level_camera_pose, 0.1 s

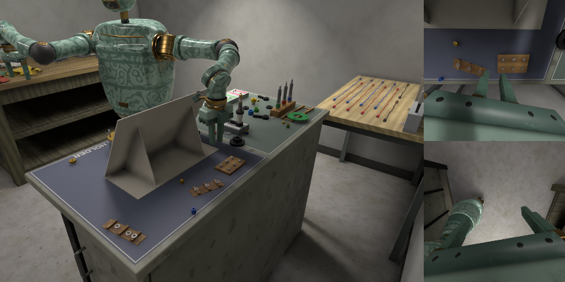R -954 354 1372, 0 100 0, -91 0 41, 110. L 14 440 851, 1 100 1, 79 -1 62, 22. Base. Camera 578, 0 46 89, 100 0 0
R262588593500600500409500541110 L504610463501600501579499562022 B500500500

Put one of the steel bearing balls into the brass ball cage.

L508622466500600500570500572022
